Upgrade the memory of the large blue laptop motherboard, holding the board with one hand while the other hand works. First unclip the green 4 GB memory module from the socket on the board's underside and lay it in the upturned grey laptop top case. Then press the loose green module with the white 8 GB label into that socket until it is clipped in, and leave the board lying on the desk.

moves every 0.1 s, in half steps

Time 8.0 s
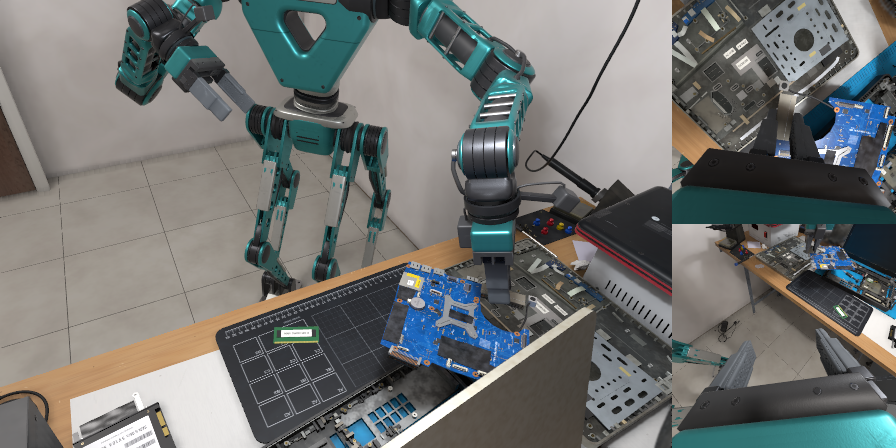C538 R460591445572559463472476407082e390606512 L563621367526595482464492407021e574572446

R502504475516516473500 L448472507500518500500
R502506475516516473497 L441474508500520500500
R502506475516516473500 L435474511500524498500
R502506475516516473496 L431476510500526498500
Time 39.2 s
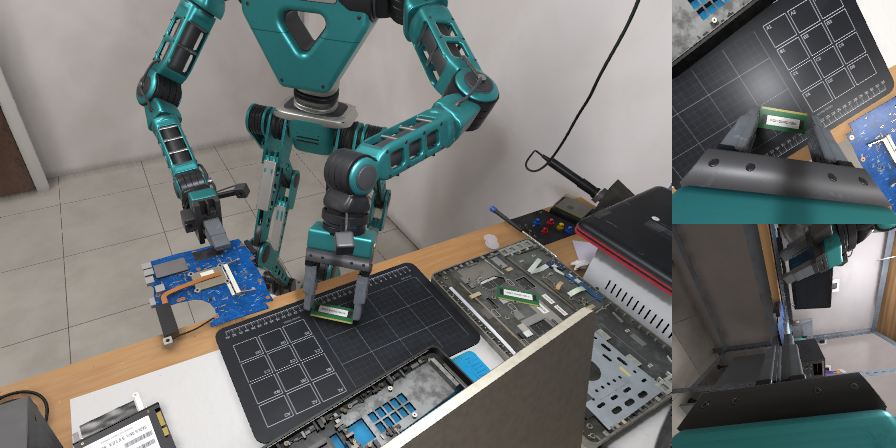C538 R455641408547503412503400498004e397615518 L505639372491593464403500525066e562581444

L512510508500508500500
L505510503
L502506502500500500513
L500502500500500500500
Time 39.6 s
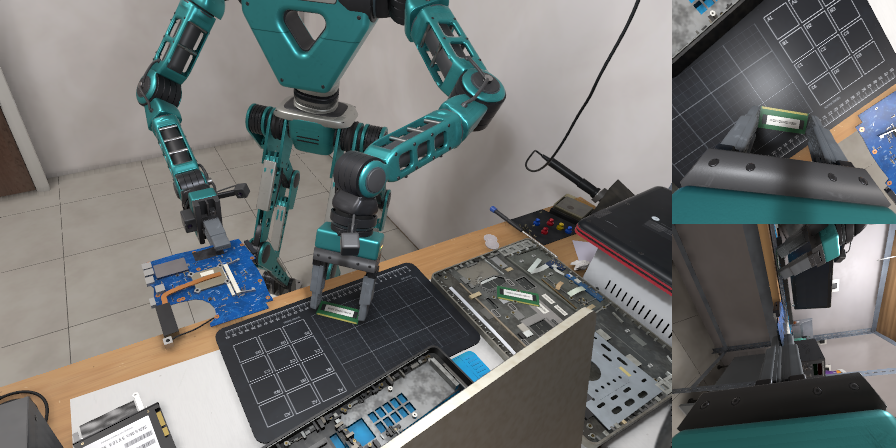C538 R455641408547503412503400498004e397615518 L506640373489593464404500528066e564582445

hold
hold
L500500500
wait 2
L500498500
L500494502504500499500
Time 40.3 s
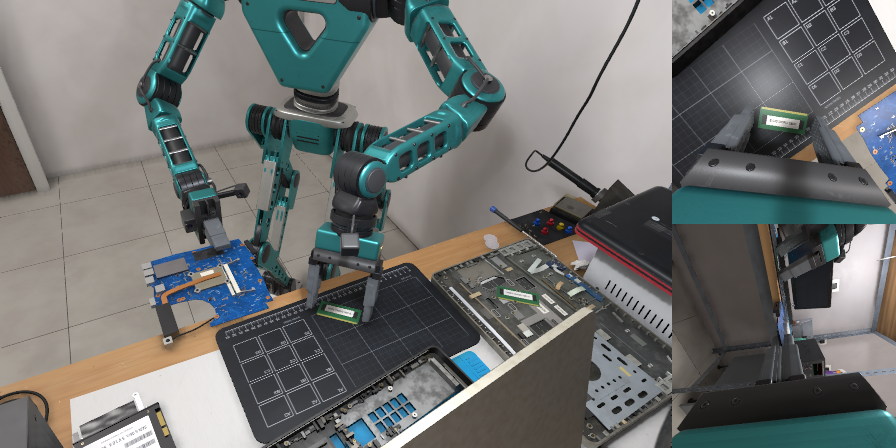C538 R455641408547503412503400498004e397615518 L506640373489593464404500528079e564582445

L503492504510500496500
L501494508515500495500
L504496511521500494500
L504496513527500491500
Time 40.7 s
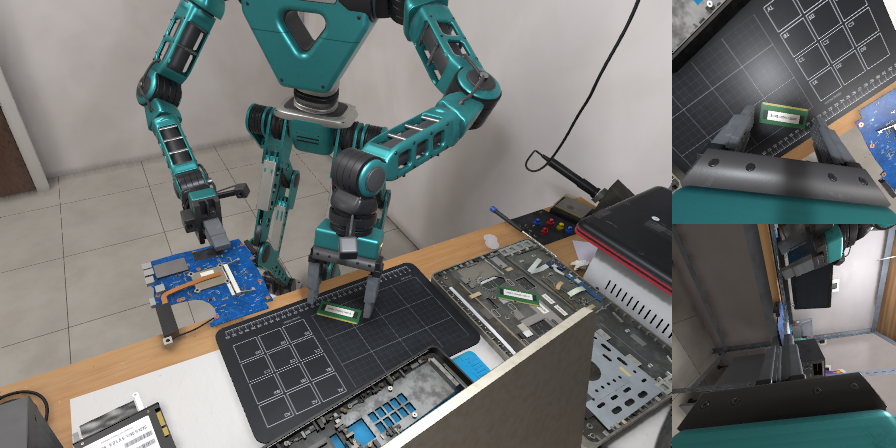C538 R455641408547503412503400498004e398615518 L507639375492596475404500528079e561580443

L502498514529500491500
L502498514529500491500
L505498515527500491500
L504498513525500492500
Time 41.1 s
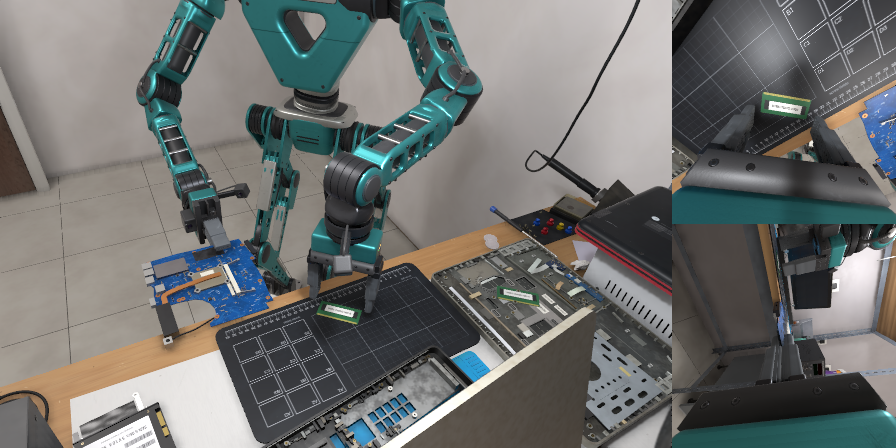C538 R455641408547503412503400498004e398615518 L508639378499600496404500528079e551577440

L504498510519500495500
L501498506511500496500
L501500504506500497500
hold
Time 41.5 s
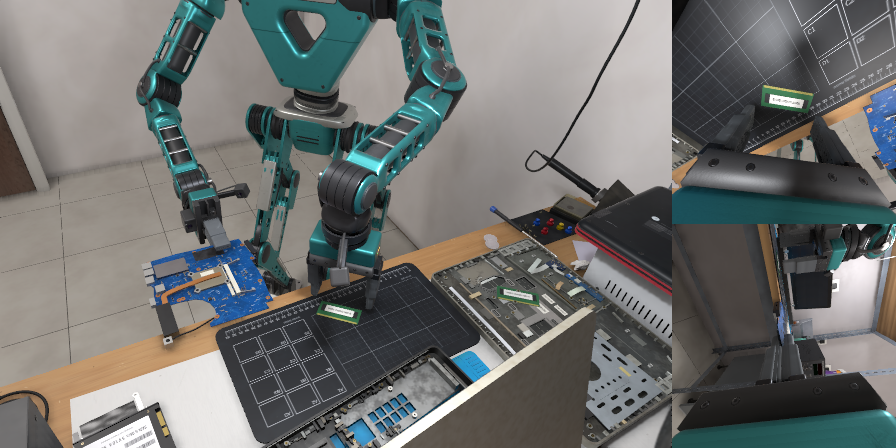C538 R455641408547503412503400498004e397615518 L508638380502600507404500528079e544576439

hold
L500504500
L500508500500498500497
L500512502
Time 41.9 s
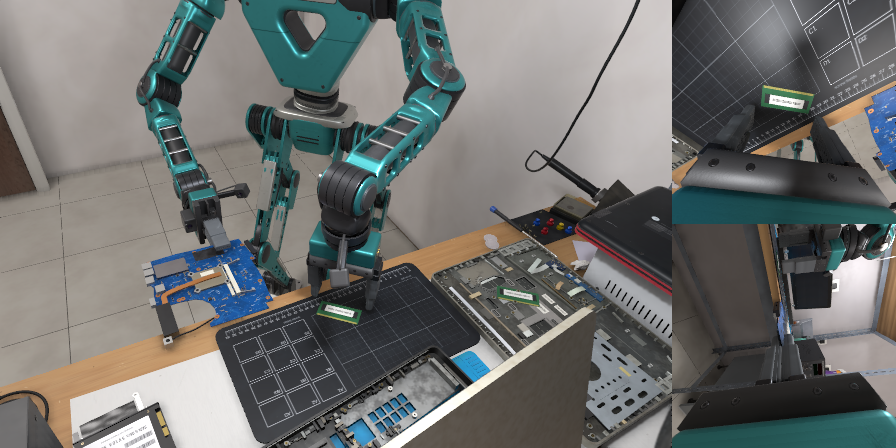C538 R455641408547503412503400498004e397615518 L508639380502600507404500528079e544576439

L500514502
L500512502
L500510500
hold
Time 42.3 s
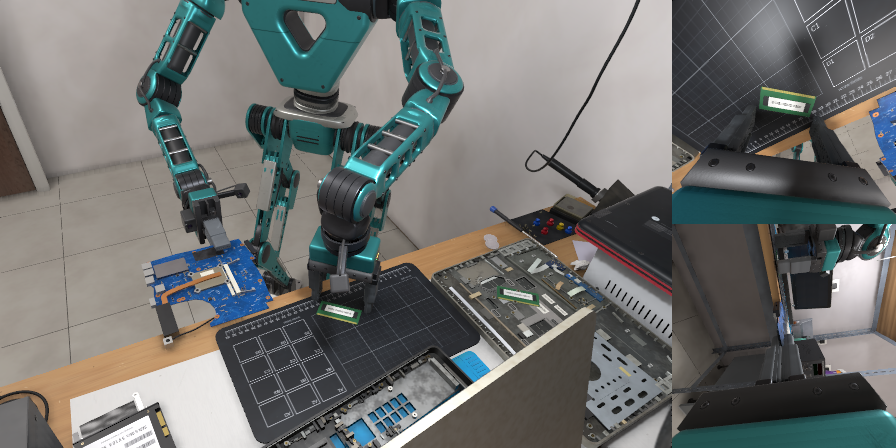C538 R455641408547503412503400498004e397615518 L508642380502600507404500527076e543577439

hold
L500502500500500500478
hold
hold
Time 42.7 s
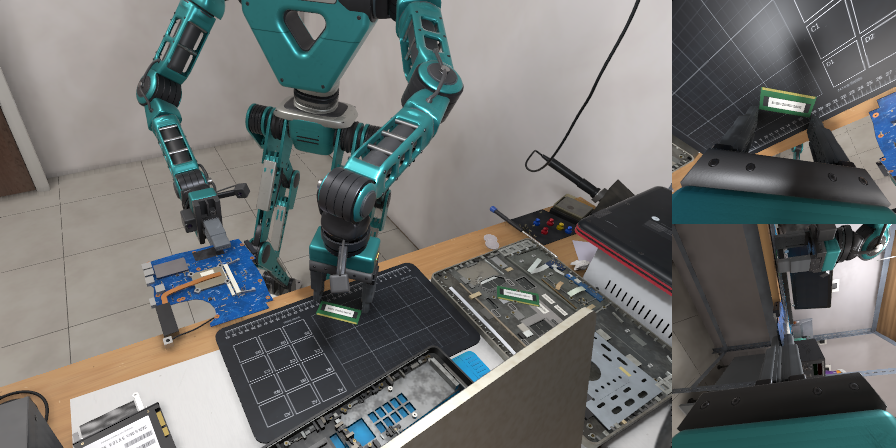C538 R455641408547503412503400498004e397615518 L508642380502600507404500527067e543577439

hold
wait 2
L502500500
L502498500498500500500
L500490500494500501500
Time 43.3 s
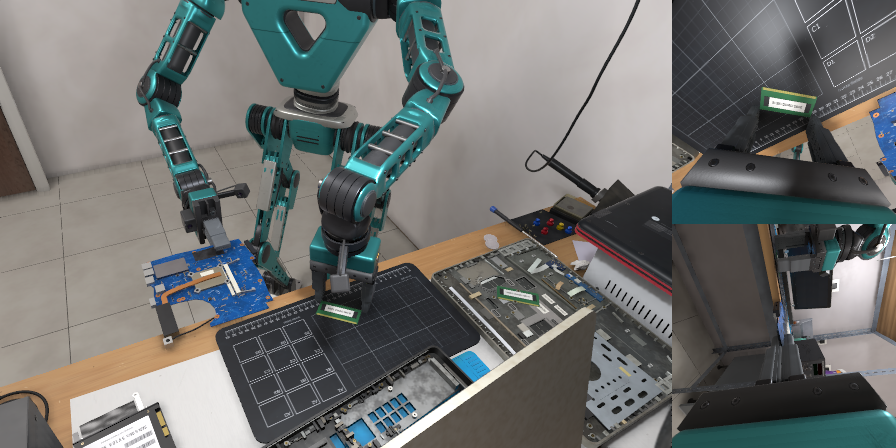C538 R455641408547503412503400498004e397615518 L508641380502600506404500528066e544577439

L500484500490500504500
L498480498487504504500
L494478499485508505500
L489478496482512503500
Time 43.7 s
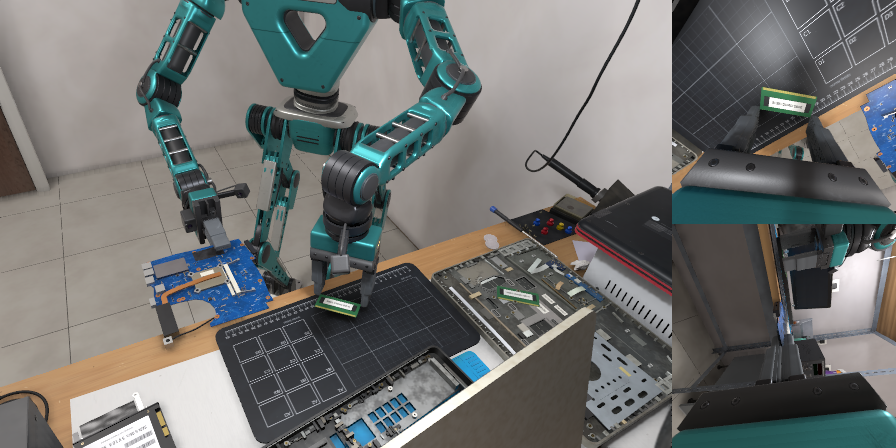C538 R455641408547503412503400498004e397615518 L508637380499600497405500530066e552577440

L486480492482518503500
L482484491484526501500
L478490490486530498500
L474492490489532498500
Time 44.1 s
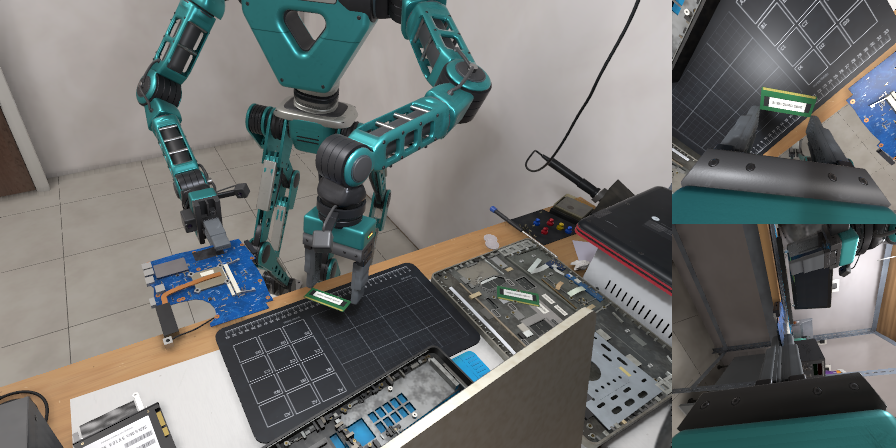C538 R455641408547503412503400498004e397615518 L504634378497599484412505547066e555576441

L474494488489534498500
L476494488489534498500
L474494488489534498500
L472494489489534496500
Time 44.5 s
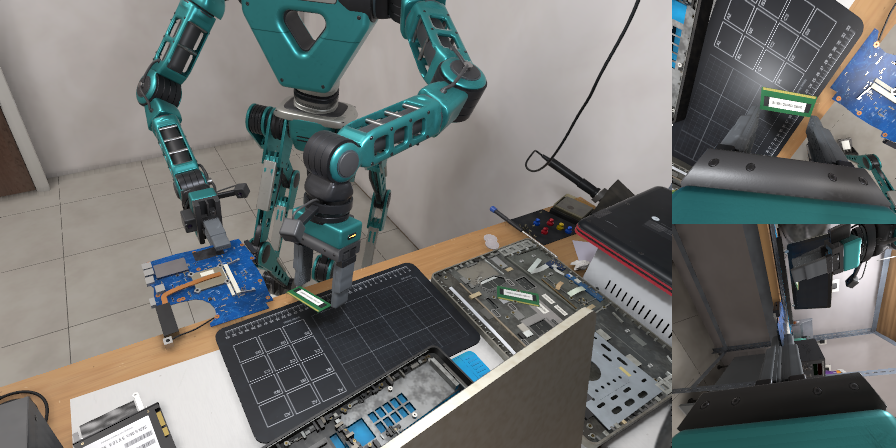C538 R455641408547503412503400498004e398615518 L498632375494597478427511567066e553575440

L472494491491532495500
L470494493493530497500
L467496498495526497500
L465500506499522496500
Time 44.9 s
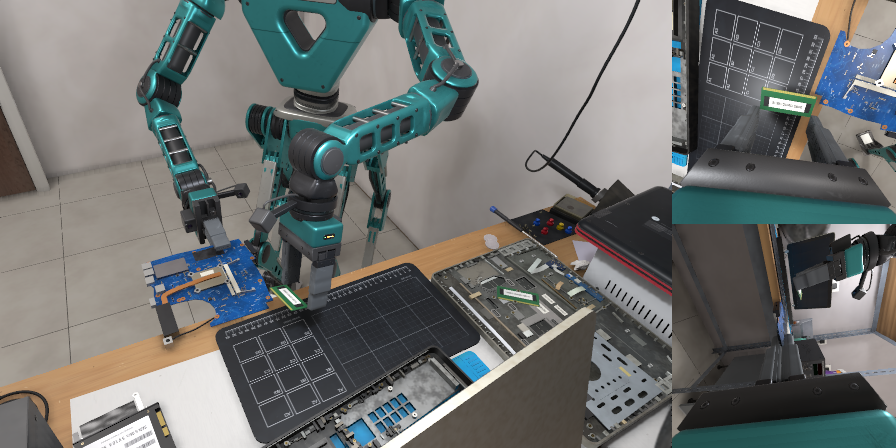C538 R455641408547503412503400498004e397615518 L491631373492596474445517582066e549575439

L458502515506516497500
L453504522511510496500
L450506529515504495500
L453506534517500493500
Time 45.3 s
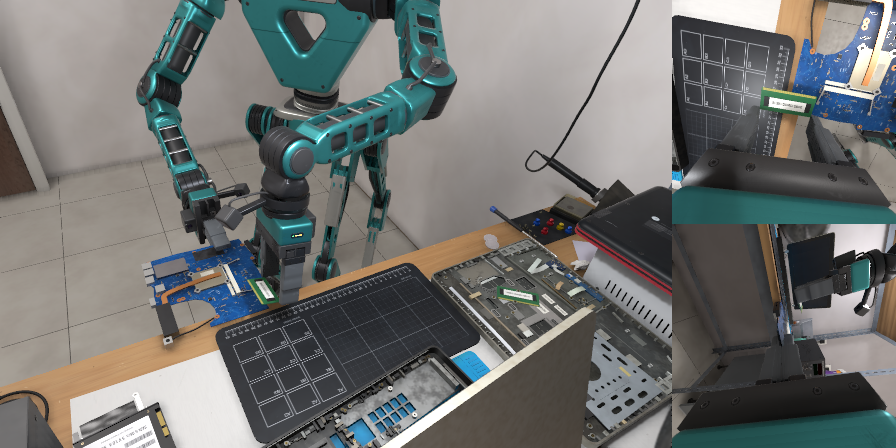C538 R455641408547503412503400498004e397615518 L481632378493598482452512587066e538574439

L458506538517500493500
L466508538517500493500
L475508541517500491500
L484508539517500491500
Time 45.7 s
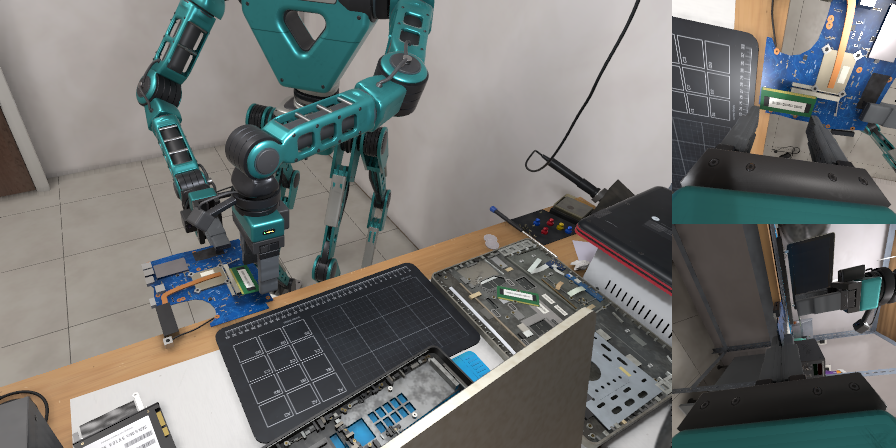C538 R455641408547503412503400498004e397615518 L473634386498600495453503588066e528573440

L490508536517500491500
L493506532513500492500
L494504525509500492500
L497504519507500495500
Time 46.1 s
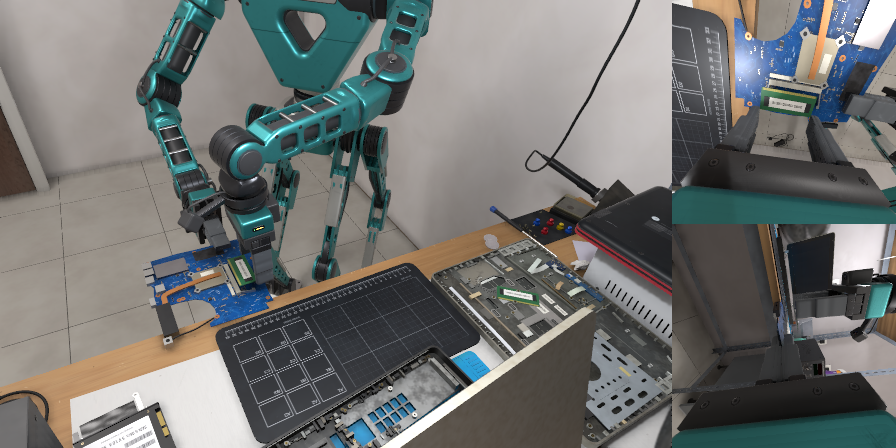C538 R455641408547503412503400498004e397615518 L472635393505600505453498588066e522574441

L498502513506500497500
L499502506
hold
hold
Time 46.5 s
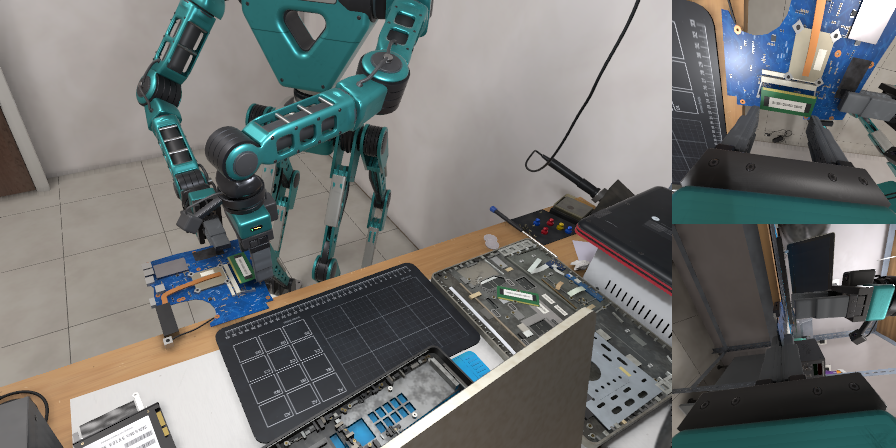C538 R455641408547503412503400498004e397615518 L471636395506600508453496588066e521574441

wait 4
L502506500
L502514500
L502516500
L500512500
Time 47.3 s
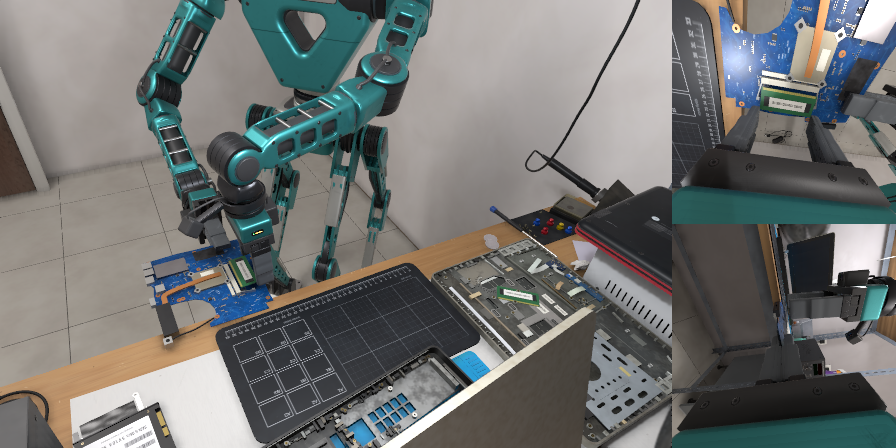C538 R455641408547503412503400498004e397615518 L472638395506600508453496588066e521575441

L500508500
L498506500
L498506500
L500504500
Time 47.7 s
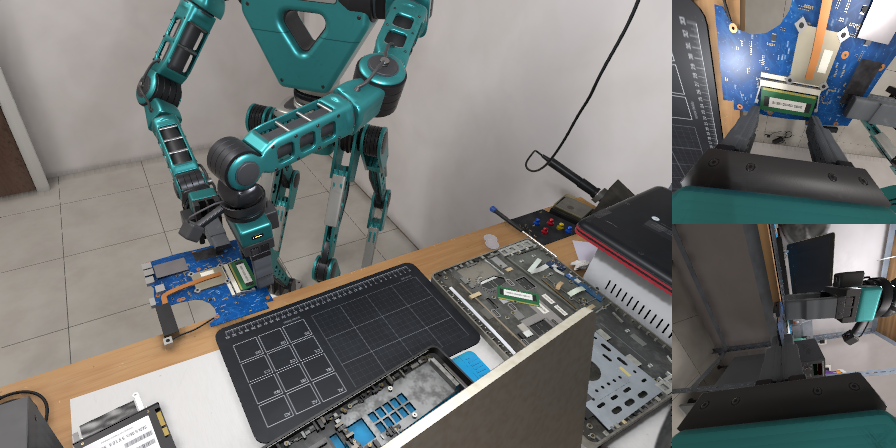C538 R455641408547503412503400498004e397615518 L471640395506600508453496588066e520575442

L500502500
L500502500
L500504500
hold
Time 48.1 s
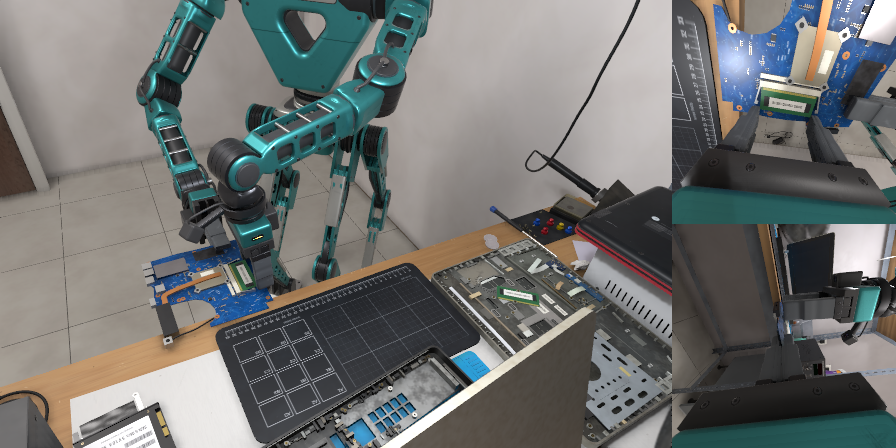C538 R455641408547503412503400498004e398615518 L471640395506600507453496588066e520575442

L500504500
hold
L502504500
hold
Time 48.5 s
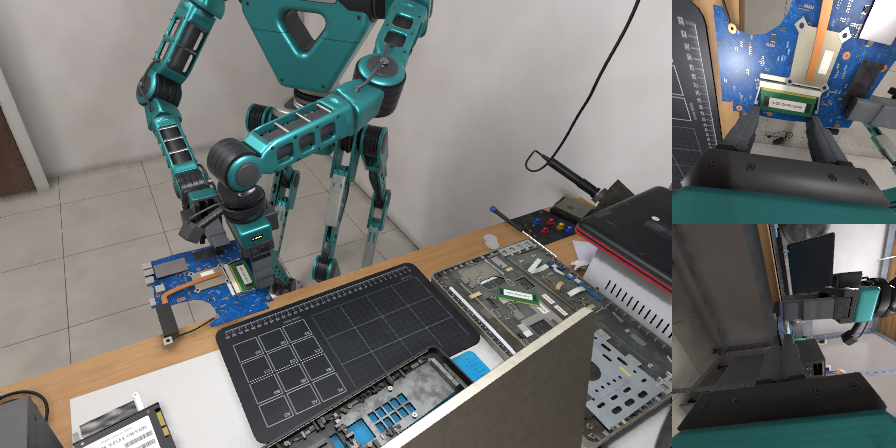C538 R455641408547503412503400498004e397615518 L471640395506600507453497588066e520576442

hold
L502504500502500500510
L502502500502500500515
L502500500
L502500500500500500520
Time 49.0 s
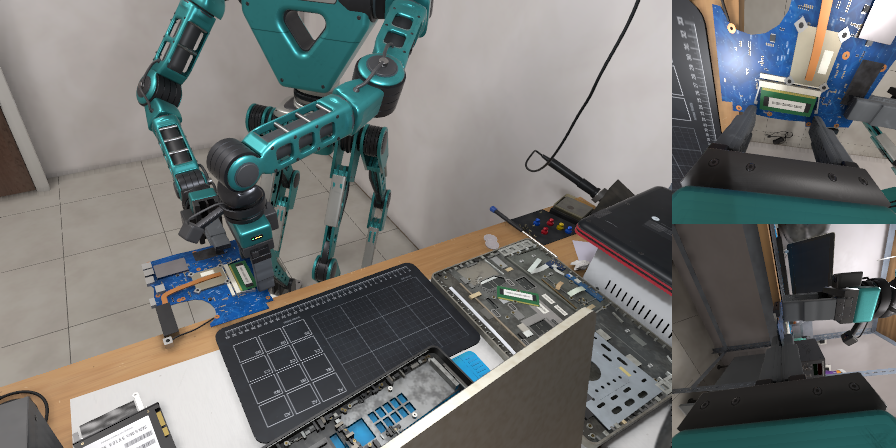C538 R455641408547503412503400498004e398615518 L471640395506600507453496588079e520575442

L502496500
L500490500500500502500
L489492496496498511500
L480498491489498518500
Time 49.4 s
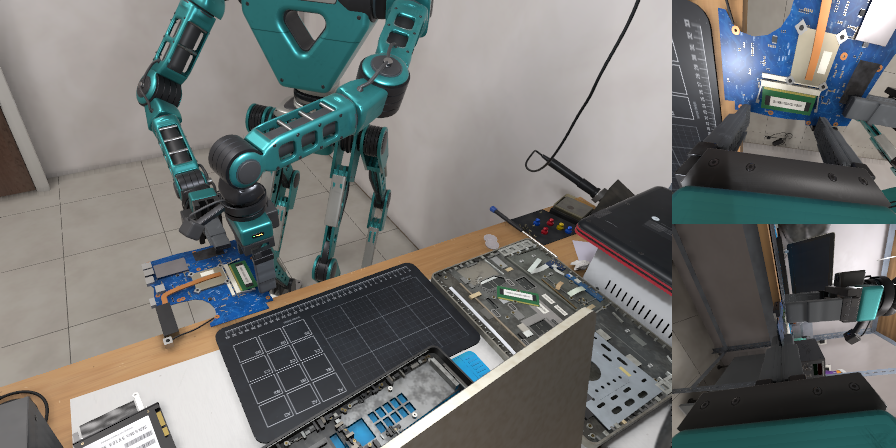C538 R455641408547503412503400498004e398615518 L471639394503600506453497588090e522575441

L482502491492498514500
L485504494
L489506498
L495506497
